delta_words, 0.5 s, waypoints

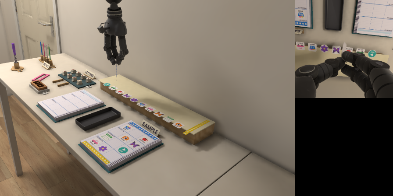R -110 362 1086, 5 100 2, -71 2 71, 0, tips 0 -9 176, 15 5 178, -15 5 178. Camera 530, 2 44 90, 100 -5 0

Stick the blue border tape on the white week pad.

R left 4 down 9 near 44 cw 21 tipleft 1 open 1t500502499i500497499m500498499
